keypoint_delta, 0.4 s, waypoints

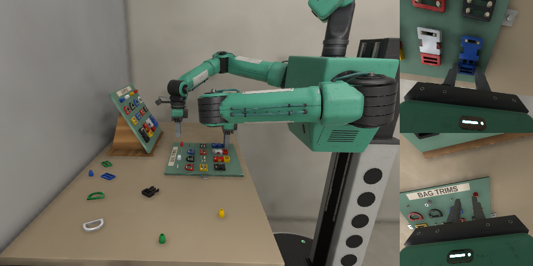R -92 369 1059, 0 100 0, 1 0 100, 26. L 137 429 1083, -1 100 -1, 1 1 100, 37. Base. Camera 453, 1 33 95, 100 -2 0

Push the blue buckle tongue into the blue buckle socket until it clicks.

R501499500500501499500501499 L476501501499499461500499536 B500500500
